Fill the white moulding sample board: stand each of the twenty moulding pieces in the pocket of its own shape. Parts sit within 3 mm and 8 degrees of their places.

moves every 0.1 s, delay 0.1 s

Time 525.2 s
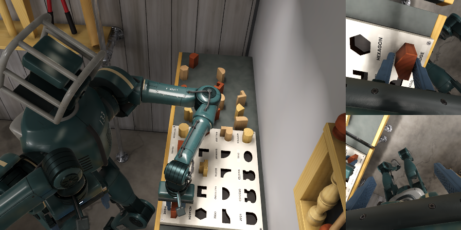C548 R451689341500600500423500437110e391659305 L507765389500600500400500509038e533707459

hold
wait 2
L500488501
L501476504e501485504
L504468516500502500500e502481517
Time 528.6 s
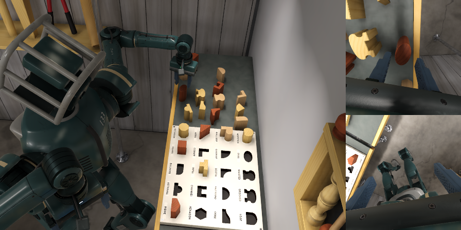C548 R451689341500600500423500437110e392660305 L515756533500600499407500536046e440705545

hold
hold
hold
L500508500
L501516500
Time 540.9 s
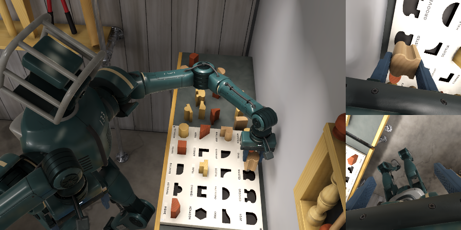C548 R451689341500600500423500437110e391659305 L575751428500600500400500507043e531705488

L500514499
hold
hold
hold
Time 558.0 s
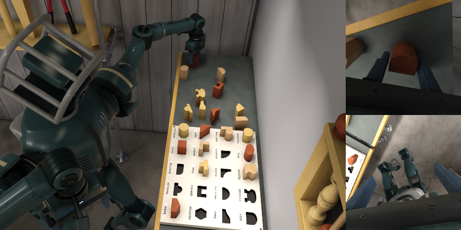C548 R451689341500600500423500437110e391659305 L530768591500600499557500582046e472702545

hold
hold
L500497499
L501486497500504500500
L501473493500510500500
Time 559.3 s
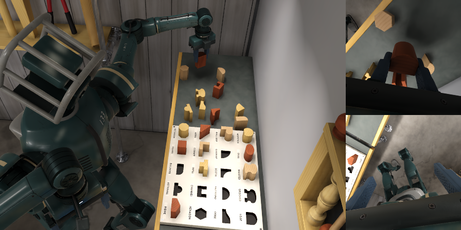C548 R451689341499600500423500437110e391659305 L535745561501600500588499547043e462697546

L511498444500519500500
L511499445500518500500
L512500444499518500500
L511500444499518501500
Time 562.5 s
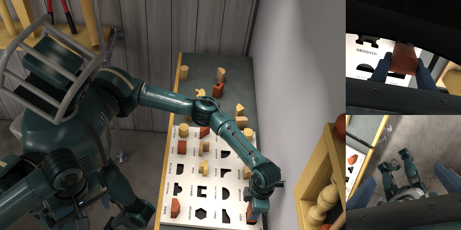C548 R451689341500600500423500437110e391659305 L570757383500600500492500400043e530707447

hold
hold
hold
L500502500
L500504500
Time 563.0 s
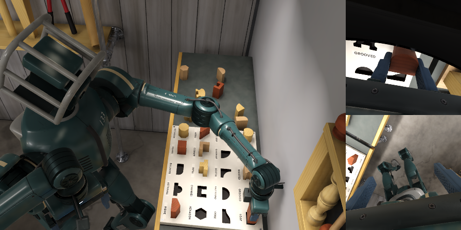C548 R451689341500600500423500437110e391659305 L570758383500600500491500400043e530708447

L500506500
L500506500
L500505500
L500505500
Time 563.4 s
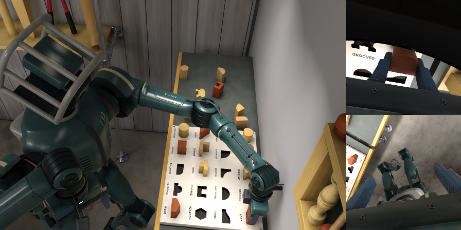C548 R451689341500600500423500437110e391659305 L570761383500600500491500400043e530709447

L500506500
L500506500
L500506500
L500506500
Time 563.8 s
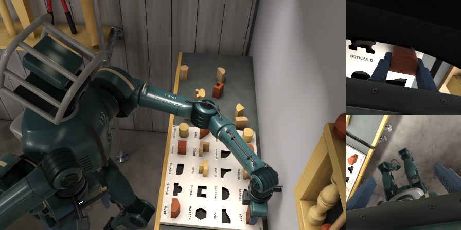C548 R451689341500600500423500437110e391659305 L570763383500600500491500400043e530710447

L500505500500500500511
hold
hold
L500500500
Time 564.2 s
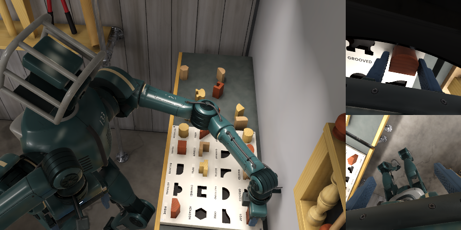C548 R451689341500600500423500437110e391659305 L570765383500600500491500400054e530711447

hold
hold
L500484500
L501467501
L501459510500502500500
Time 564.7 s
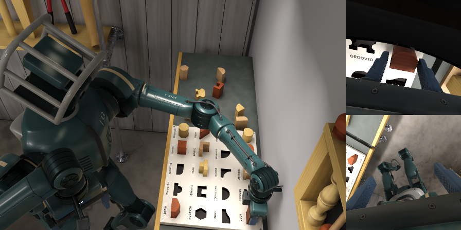C548 R451689341499600500423500437110e391659305 L570760383501600500491500400054e530710447

L501463521500505500500e506481523
L502477538500508500500
L502493551500511500496
L502500557500512501500
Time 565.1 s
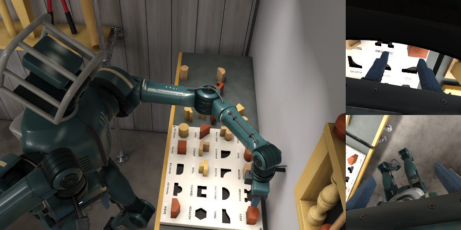C548 R451689341500600500423500437110e391659305 L570748395501600500482500402054e533703457

L503500557500512501500
L503500556500512500500
L502501557501512500500e491499550
L502500557501512501500e488497547
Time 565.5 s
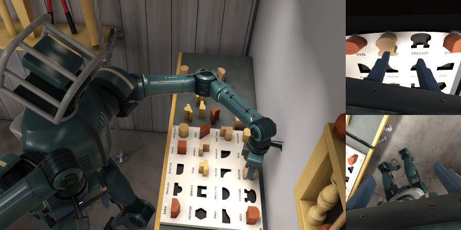C548 R451689341500600500423500437110e391659305 L572748420501600499465499406050e533705481

L502500557500512501500
L503500557500511500500
L503500557500511500500
L502500557501512500500
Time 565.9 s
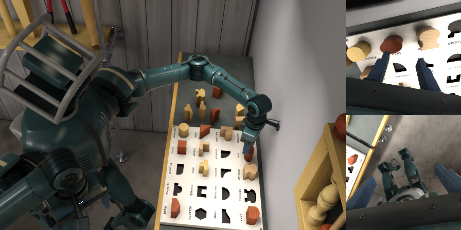C548 R451689341500600500423500437110e391659305 L573748445501600499449499414050e527704501

L502500556501512500500
L503501556500512500500
L502502556500512500500
L502503557501512500500
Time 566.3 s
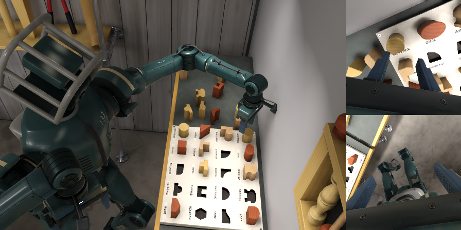C548 R451689341500600500423500437110e391659305 L574749469500600499434499425050e518704516

L503504557501512500500
L503508555500511500500
L502510549500511500500
L501513536501509500500
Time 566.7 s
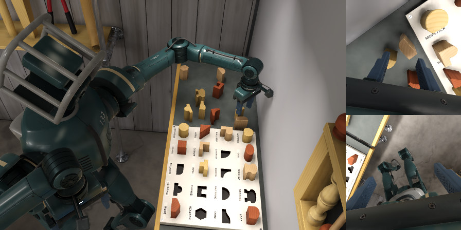C548 R451689341500600500423500437110e391659305 L575751493500600499422500437050e509703525

L501514523501506500500
L501509510
L500503503500501500500
hold
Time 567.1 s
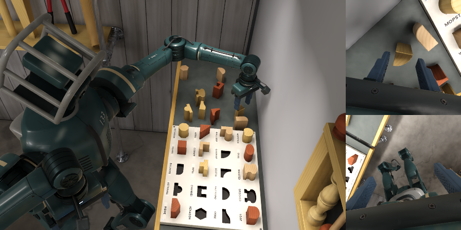C548 R451689341500600500423500437110e391659305 L576756501500600499418500443050e505703528

hold
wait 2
L500508499
L500516499
L500522500
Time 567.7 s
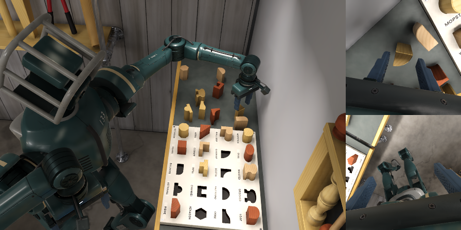C548 R451689341500600500423500437110e391659305 L576757501500600499418500443050e505703528

L500523500
L500519500
L500511500
L500505501
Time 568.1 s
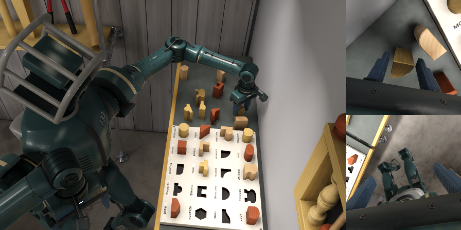C548 R451689341500600500423500437110e391659305 L576766501500600499418500443050e506705528

hold
L500500500
L500500500500500500472
hold
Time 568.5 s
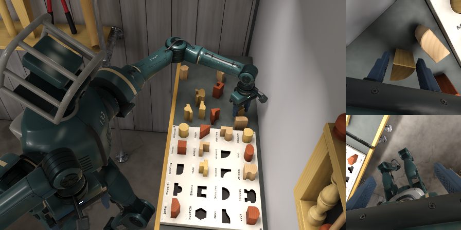C548 R451689341500600500423500437110e391659305 L576767501500600499418500443050e506705528

hold
hold
hold
hold
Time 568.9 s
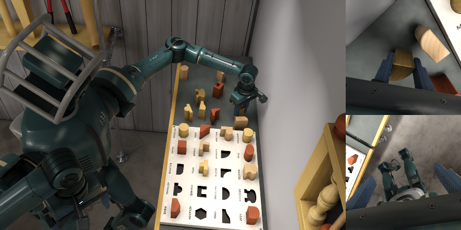C548 R451689341500600500423500437110e391659305 L576767501500600499418500443035e506705528

L500498500
L500491500500498500500
L500482500500495500500
L500478499500490500500
L499479498500484500500
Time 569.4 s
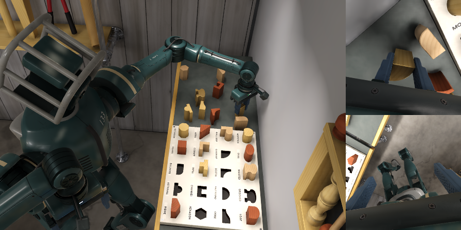C548 R451689341500600500423500437110e391659305 L576762501500600499421500439035e505704528

L499479497500481500500
L498479496500480500500
L498480493500480500500
L498480492500480500500
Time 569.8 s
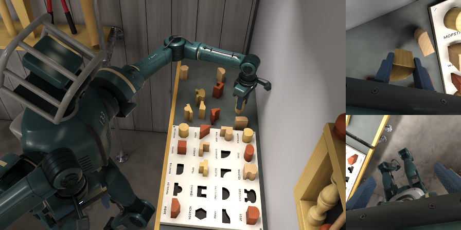C548 R451689341500600500423500437110e391659305 L575753500501600499441500419035e505703529

L496482490500481501500
L495483488500481500500
L495486486500480500500e503496499
L494488484500480500500e504496498
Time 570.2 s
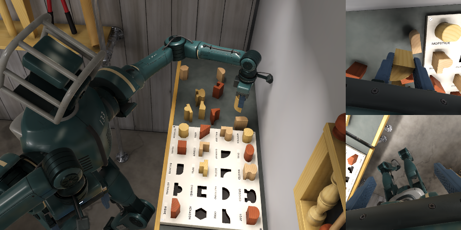C548 R451689341499600500423500437110e391659305 L573745495501600500467500406035e506703528

L493490482500481500500e504498497
L493492481500481501500e504500497
L493494481499480500500e505500497
L492496481500480500500e504500497
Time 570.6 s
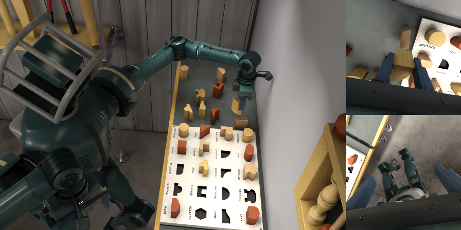C548 R451689341499600500423500437110e391659305 L570741488500600500496500400035e507702527

L492498481500480500500e505500497
L492499480500481500500e505500496
L492500480499481500500e505500496
L492500480499480500500e506500496
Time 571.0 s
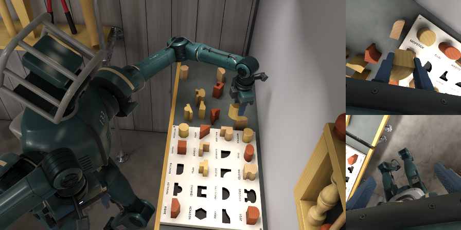C548 R451689341500600500423500437110e391659305 L567740479501600500525500403035e509702525

L493501480500480500500e506500495
L493502480500480500500e507501494
L492503480500480500500e506501495
L492504481500481500500e505501495
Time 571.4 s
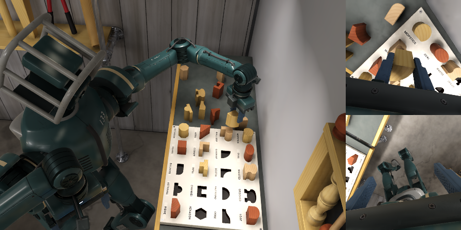C548 R451689341500600500423500437110e391659305 L563741471501600500552500415035e511702523

L492505481499481501500e506500494
L493506481499480501500
L493508482500480500500
L493510483500480500500
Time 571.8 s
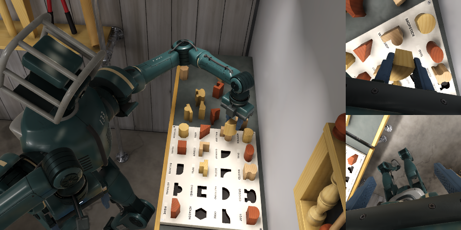C548 R451689341500600500423500437110e391659305 L560743462500600500575500434035e514702520

L493512484500480500500
L494513485500481500500
L495516487500481500500
L496517490500480500500
